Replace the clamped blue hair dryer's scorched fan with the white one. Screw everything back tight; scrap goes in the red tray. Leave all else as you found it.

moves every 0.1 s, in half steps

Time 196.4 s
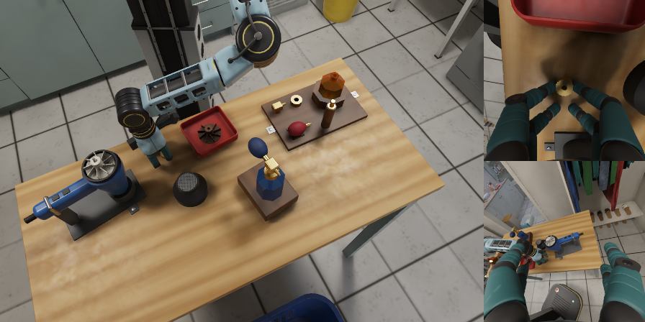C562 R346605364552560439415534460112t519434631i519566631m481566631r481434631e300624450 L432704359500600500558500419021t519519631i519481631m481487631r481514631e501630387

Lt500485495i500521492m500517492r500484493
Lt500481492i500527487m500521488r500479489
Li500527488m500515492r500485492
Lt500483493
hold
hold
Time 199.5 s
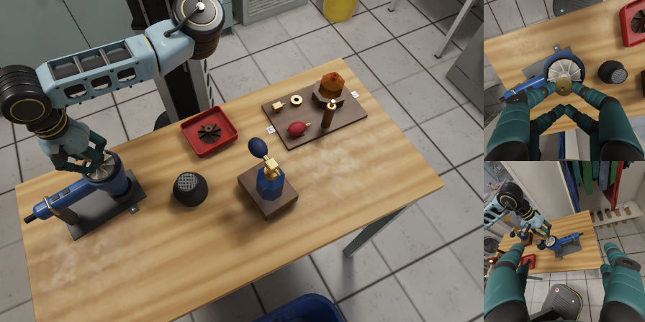C562 R346605364552560439415534460112t519434631i519566631m481566631r481434631e300624450 L411655330500600500599500516018t519516631i519482631m481495628r481506628e473608375

L504506501
L506510502
L504512501
L503512502
L502512501
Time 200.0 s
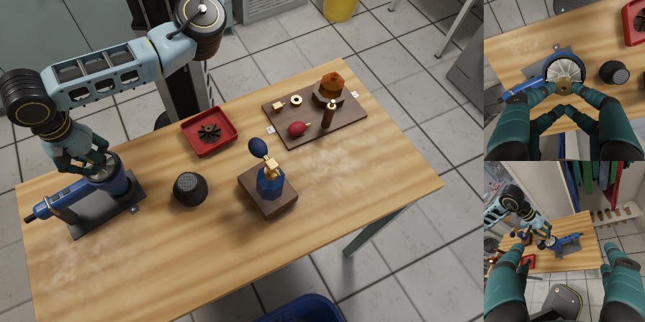C562 R346605364552560439415534460112t519434631i519566631m481566631r481434631e300624450 L412657330500600500599500516018t519516631i519482631m481495628r481506628e474609375

L503514502
L503514502
L504512501
L503500500
L503498500
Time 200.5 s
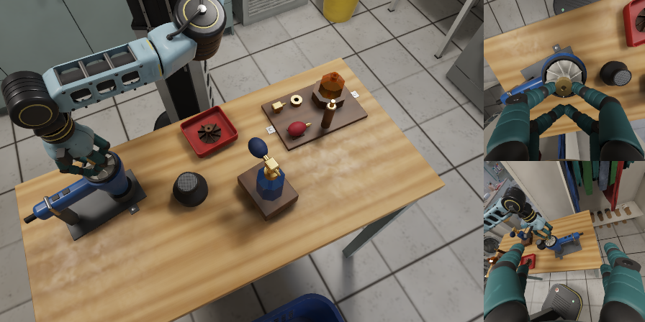C562 R346605364552559439415534460112t519434631i519566631m481566631r481434631e300624450 L411658330500600500599500516018t519516631i519482631m481495628r481506628e474610375

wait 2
Lt500484494i500528487
hold
L503500500500502500500t499485494i500527487m500512493r500487493
L498500499500534500500t499486495i500524489m500510495r500490495
L490500500500580500500t499487496i500522491m500508496r500492496
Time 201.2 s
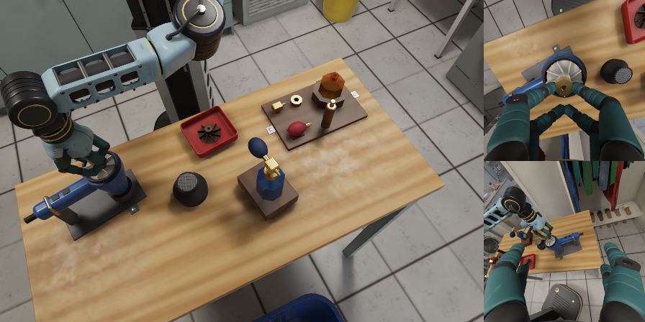C562 R346605364552559439415534460112t519434631i519566631m481566631r481434631e300624450 L411658330500600500600500507018t519516631i519482631m481495628r481506628e473609375

L484500501498618499500t500488496i500521491m500507496r500493496
L483500507498640499500t500489496i500520492m500506497r500494497
L482500511498646499500t500490497i500518493m500505498r500495498
L485500517500648500500m500504498r500496498
L489500519500648500500t500491497i500517493
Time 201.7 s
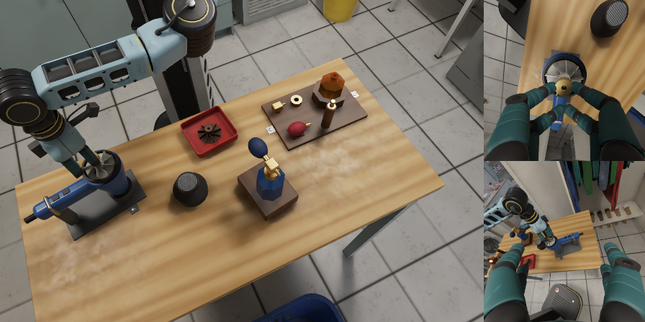C562 R346605364552560439415534460112t519434631i519566631m481566631r481434631e300624450 L407658332500600500561500421018t519517631i519482631m481494628r481507628e470607375

L494500523500648500500i500516494m500503499r500497499
L498500523500648500500
L504500525500648500500t500492498
L508500523500648500500r500497499
L514502522500648500500i500515495m500502499
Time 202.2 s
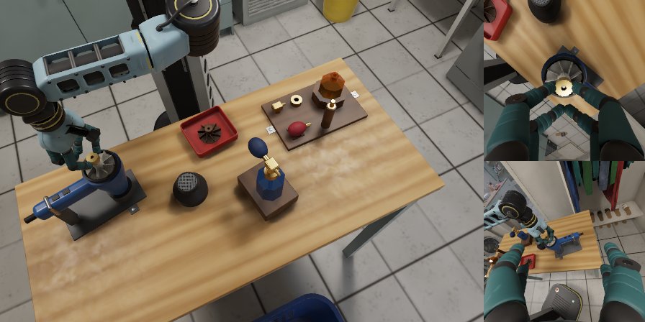C562 R346605364552559439415534460112t519434631i519566631m481566631r481434631e300624450 L406658336500600500460500408019t519517632i519482631m481494628r481507628e472606374

L518502520500648500500t500493497i500514495m500501499r500499499
L521502518500648500500t500494498i500513496m500499500r500500499
L525502513500648500500i500512496r500501500
L527500510502648501500t500492498i500515495m500502499r500498499
L529500504503648500500t500489497i500519493m500507497r500493498
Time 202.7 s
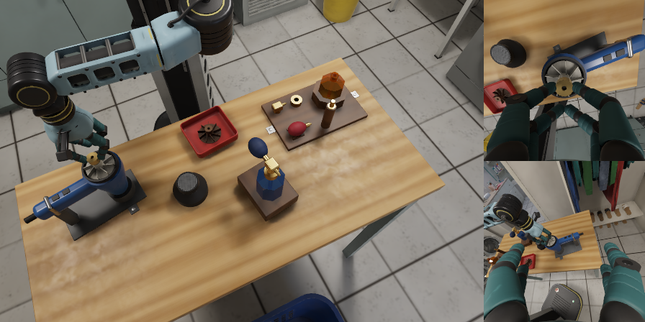C562 R346605364552559439415534460112t519434631i519566631m481566631r481434631e300624450 L410658339500600499400500490019t519517632i519482631m481493628r481508628e478604374

L528500498501648498500t500488496i500519492r500493497
L526502494500648500500t500489496i500517493m500505498r500495498
L525502489500648500500t500490497i500515495m500503499r500497499
L521502485500648500500t500491497i500514495m500502499r500498499
L519502481500648500500i500513495
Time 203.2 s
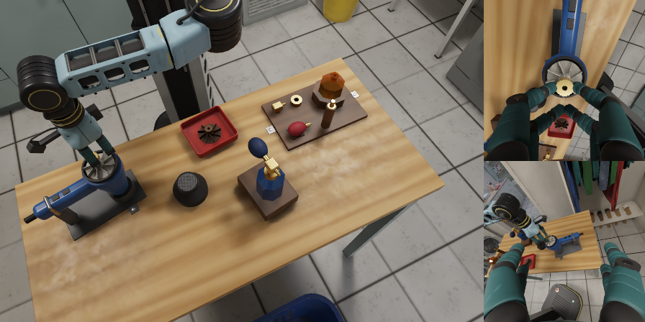C562 R346605364552559439415534460112t519434631i519566631m481566631r481434631e300624450 L414658337500600500443500582019t519518632i519483631m481494628r481507628e482603374

L512502479500646500500m500502499r500499499
L509502477501646498500t499492498i500512496r500499500
L504500478498648499500t500496499i500505499m500501500r500499500
L499500477498646499500t500501500i500499500m500499500r500501500
L499502484498614499500t500503500i500497500m500497500r500502500
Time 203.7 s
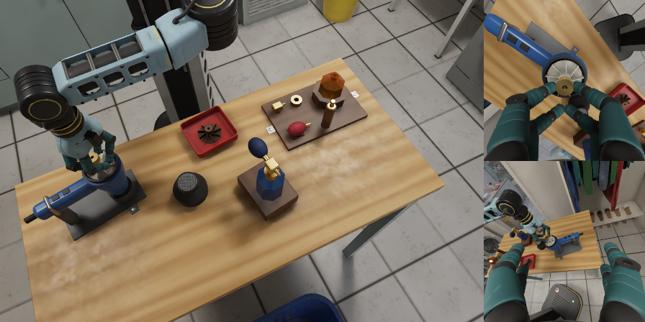C562 R346605364552560439415534461112t519434631i519566631m481566631r481434631e300624450 L415658332500600500543500590022t519519632i519481632m481493628r481508628e481601373

L499502492500568500500t500504500i500496500m500495500r500504500
Lt500506499i500493499m500488501r500511501
Lt500503499i500495500m500488502r500512502
Li500498500m500490502r500510502
Lm500493502r500506502
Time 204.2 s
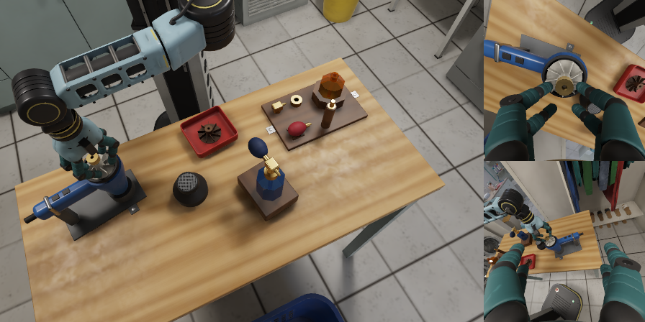C562 R346605364552560439415534460112t519434631i519566631m481566631r481434631e300624450 L414659332500600500560500580032t519524631i519476631m481480630r481520630e479601373

L507498507500466500500i500501500r500504501
L509498514500420500500
L509500521500380500500
L507500525500362500500e512516501
L501500526500356500500e510514503
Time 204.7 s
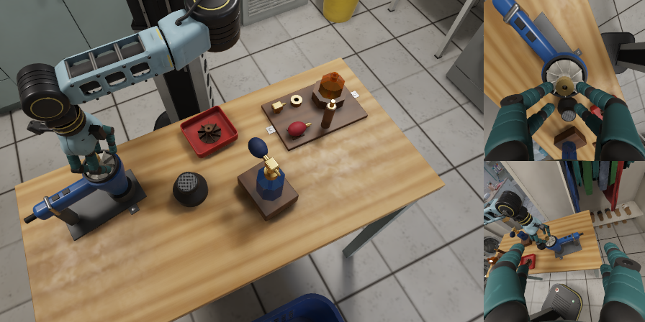C562 R346605364552560439415534460112t519434631i519566631m481566631r481434631e300624450 L415659335500600500499500600032t519524631i519476631m481477631r481523631e482602374

L497498525500354500500e502514501
L492500524500352500500
L486500522500352500500
L483500517500352500500
L481498513500352500500
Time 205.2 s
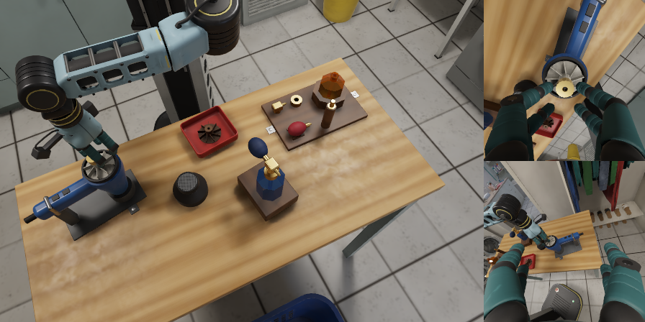C562 R346605364552560439415534460112t519434631i519566631m481566631r481434631e300624450 L413659338500600500412500548032t519524631i519476631m481477631r481523631e481604374

L481500509500352500500
L479500505500352500500
L478500499500352500500
L480498493499352502500
L483500490497352500500
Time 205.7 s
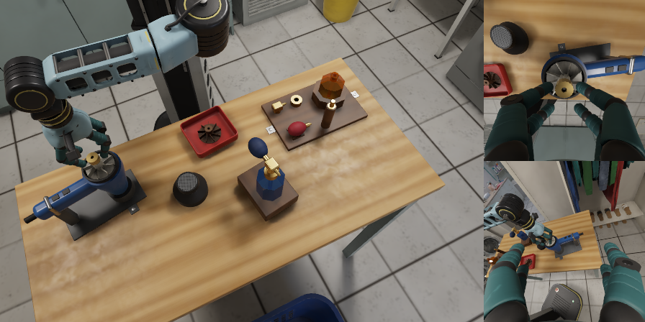C562 R346605364552560439415534461112t519434631i519566631m481566631r481434631e300624450 L408659338500600500415500447031t519524631i519476631m481477631r481523631e477605374

L486500485498354499500
L490500483500354500500
L495498479500352500500
L498498479499352502500
L504500478500352500500
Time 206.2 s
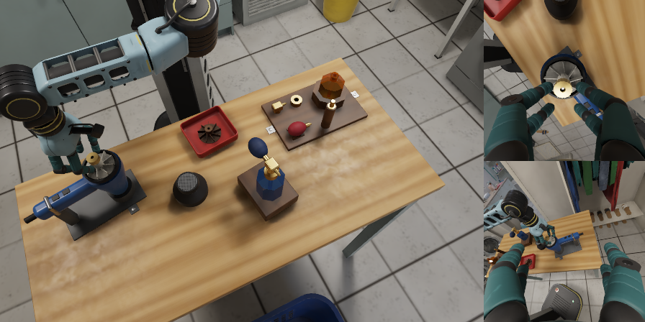C562 R346605364552560439415534461112t519434631i519566631m481566631r481434631e300624450 L406659334500600500505500400032t519524631i519476631m481477631r481523631e472606375

L509500481500354500500
L513500482500354500500
L518500486498354499500
L524500488498352499500e506514502
L526498492498352499500
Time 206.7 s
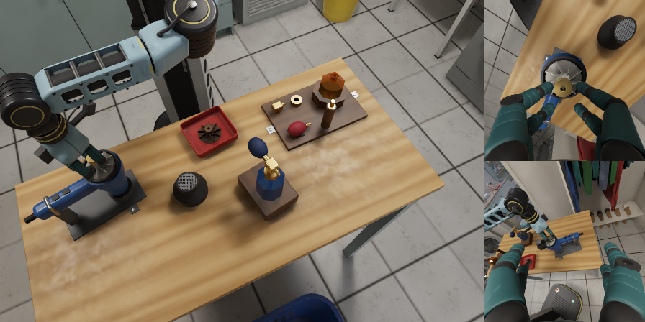C562 R346605364552560439415534460112t519434631i519566631m481566631r481434631e300624450 L409659330500600500590500456031t519524631i519476631m481477631r481523631e471607375

L524498498499354502500t500498500i500503500m500503500r500498500
L519500501499386502500t500495500i500505500m500505500r500495500
L513500502500432500500i500505500m500505500
L508498503500472500500t499495500i500505500m500505500r500495500
Lt499495500i500500499m500505500r500495500
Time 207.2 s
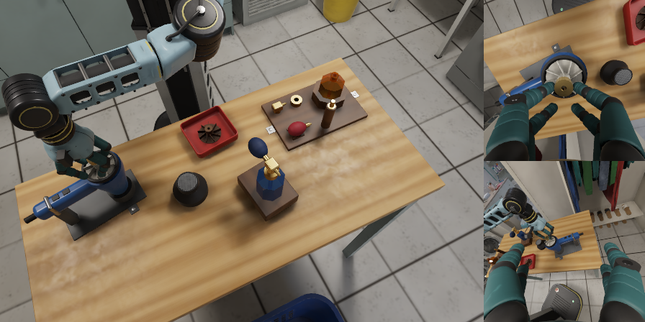C562 R346605364552560439415534460112t519434631i519566631m481566631r481434631e300624450 L411659330500600500599500515023t519519631i519480632m481483631r481518631e473610375

Lt500499500i500503499m500501500r500499500
Lt500495498i500511496m500508497r500493497
Lt500490496i500520493m500515493r500486494
Lt500487494i500524490m500519491r500481491
Lt500487494
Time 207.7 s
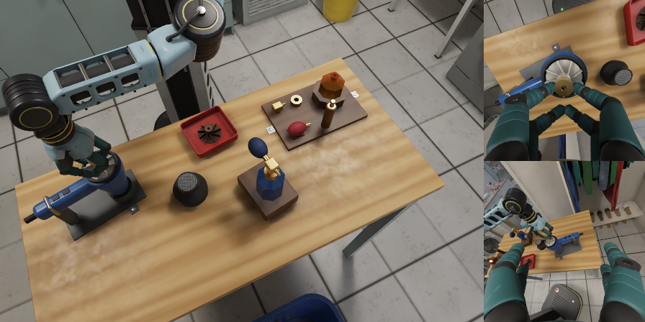C562 R346605363552560439415534461112t519434631i519566631m481566631r481434631e300624450 L411659330500600500599500516019t518517630i519482631m481495627r481506627e473610375

L502498504500502500500t500485494i500525490m500511495r500489495
L496498502500534500500
L488498503500580500500i500525489m500511494r500488494
L483498507500620500500i500526488m500512494
L479498512500640500500t500485494
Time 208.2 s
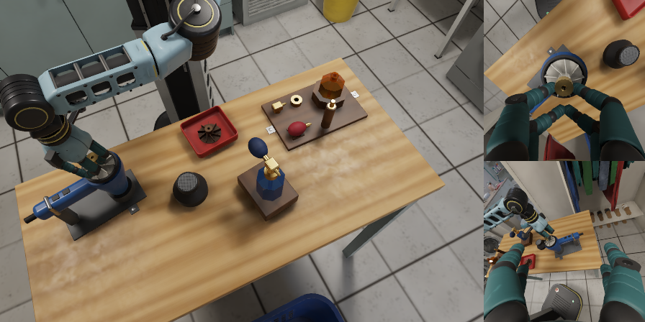C562 R346605363552560439415534461112t519434631i519566631m481566631r481434631e300624450 L409659330500600500596500471019t518517630i519482631m481495627r481506627e472609375

L481498516500646500500
L483498520500648500500i499525489
L487498525500650500500
L493498527500650500500
L499498529500650500500
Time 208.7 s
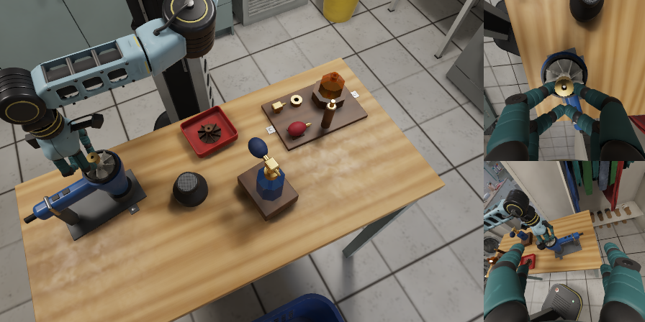C562 R346605364552560439415534460112t519434631i519566631m481566631r481434631e300624450 L405659333500600500522500402018t518517630i519482631m481495627r481506627e470607375

L503498530500648500500
L509498529500648500500
L516498526500648500500
L520498524500648500500
L523498519500646500500i499525489
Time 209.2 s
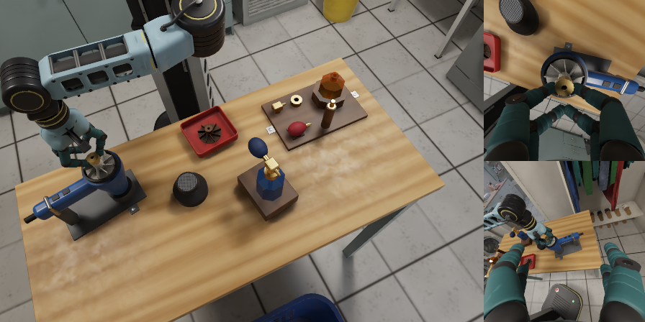C562 R346605364552559439415534460112t519434631i519566631m481566631r481434631e300624450 L407659339500600500425500434018t518517630i519482631m481495627r481506627e475606374

L527498514500646500500i499525489
L529498508500646500500i499525489
L529500504500648500500i499525489
L528500498500648500500i498525489
L527498493500648500500i498525489
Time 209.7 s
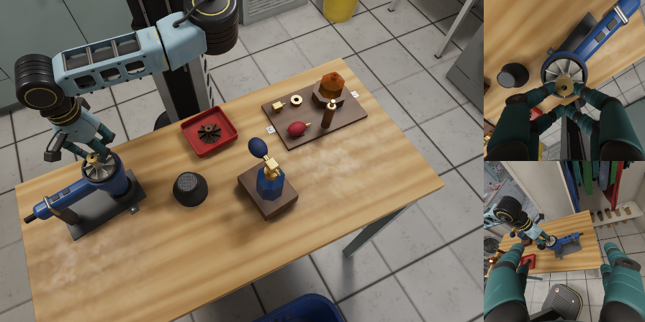C562 R346605364552560439415534460112t519434631i519566631m481566631r481434631e300624450 L412659340500600500405500533018t518517630i519482631m481495627r481506627e481604374

L525498489500648500500t501485494i498525489
L522498484500648500500i498525489
L517500480500648500500i498525489
L511500478500648500500i498525489
L506500477500646500500t500486495i498523490m500511494r500489494
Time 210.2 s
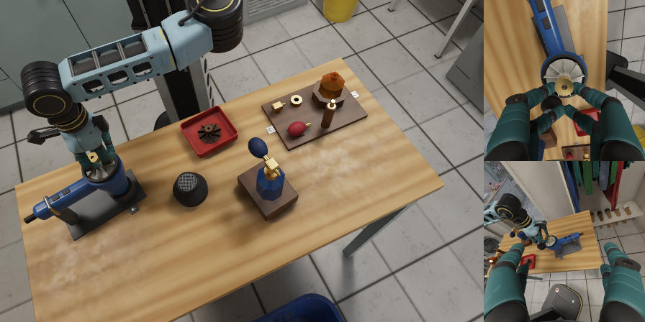C562 R346605364552560439415534460112t519434631i519566631m481566631r481434631e300624450 L416659336500600500482500598018t519517630i519482631m481495627r481506627e483603374

L499498477500648500500t500494498i499511497m500505498r500495498
L495498479500646500500t500501500i500499500m500499500r500501500
L493500485499614502500t500503500i500498500m500497500r500503500
L496500492499568502500t500504500i500496500m500496500r500504500
Lt500506500i500496499m500489501r500510501
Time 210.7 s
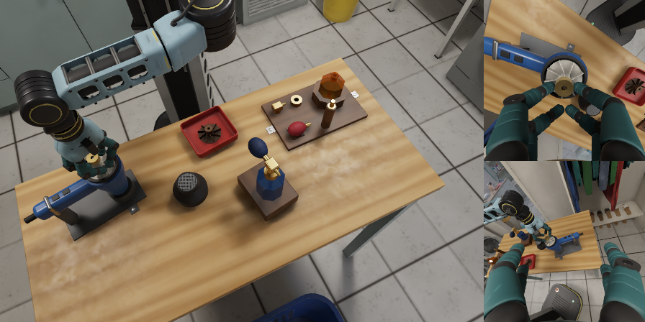C562 R346605364552560439415534461112t519434631i519566631m481566631r481434631e300625450 L415660332500600500559500581026t519521630i519478631m481492627r481510627e480601373

Lt500503501m500487503r500511503
Li500498500m500488503r500510503
Lr500507502
L506498509500466500500m500495501
L508498516500420500500i500501500m500497501r500503501
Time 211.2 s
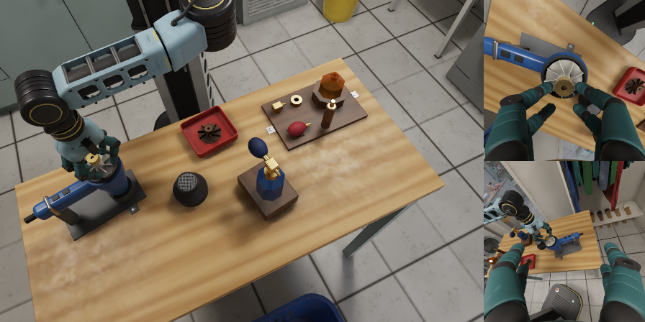C562 R346605364552560439415534460112t519434631i519566631m481566631r481434631e300624450 L415659332500600500553500585031t519523631i519476631m481478630r481522630e480601373

L510498524500380500500
L508500526500362500500
L503500527500356500500e510514503
L496500526500354500500
L490498525500352500500
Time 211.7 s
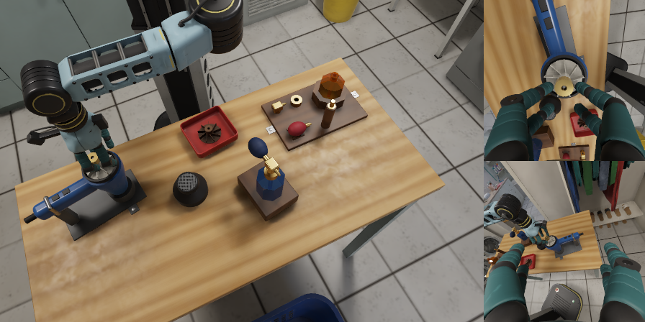C562 R346605364552560439415534460112t519434631i519566631m481566631r481434631e300624450 L415659337500600500459500591030t519523631i519477631m481477631r481523631e483603374

L486498522500352500500
L483498520500352500500
L479498515500352500500
L477500511499352502500
L478500504499352502500
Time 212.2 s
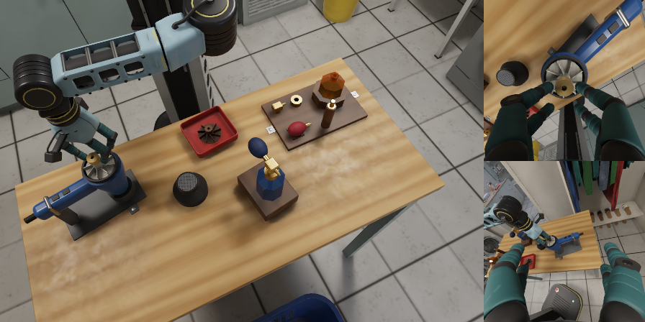C562 R346605364552560439415534461112t519434631i519566631m481566631r481434631e300624450 L411659340500600500400500508030t519523631i519477631m481477631r481523631e480605374

L478500499499352502500
L479498492500352500500
L481498489500352500500
L483498485500354500500
L489498482499354502500
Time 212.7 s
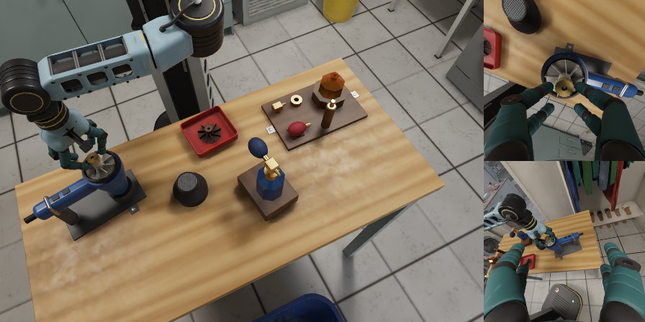C562 R346605364552560439415534461112t519434631i519566631m481566631r481434631e300624450 L406659337500600500445500417030t519523631i519477631m481477631r481523631e474606374

L494498478499354502500
L499498477499352502500
L505500476500352500500
L508500479500352500500
L514500481500352500500e490512503
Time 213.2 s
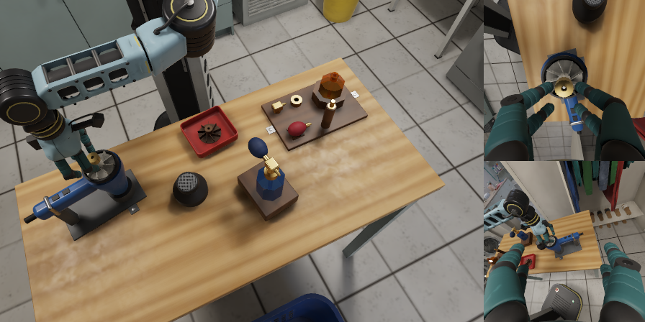C562 R346605364552560439415534461112t519434631i519566631m481566631r481434631e300624450 L406659332500600500546500411030t519523631i519477631m481477631r481523631e470606375

L519498484500352500500
L524500488500354500500
L526498492500354500500
L528500498500354500500t499497500i500503500m500502500r500498500
L522498504500386500500t499495500i500505500m500505500r500495500
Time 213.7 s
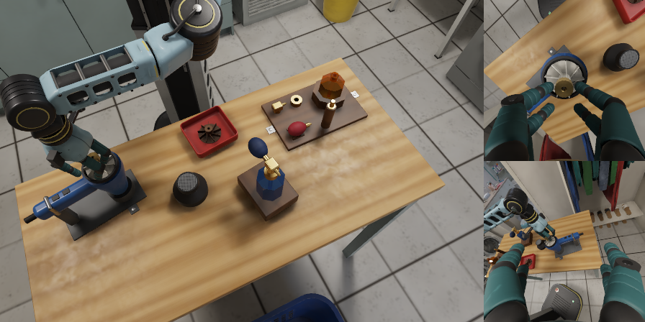C562 R346605364552560439415534460112t519434631i519566631m481566631r481434631e300624450 L410659330500600500600500495027t519521631i519478631m481477631r481522631e472609375

L514498505500432500500t500495500i500505500m500505500r500495500
Lt500495500i500505500m500505500r500495500
L503500502t500496500i500500499m500505500r500495500
Lt500495498i500507497m500506498r500494498
Lt500490495i500517493m500514494r500486494
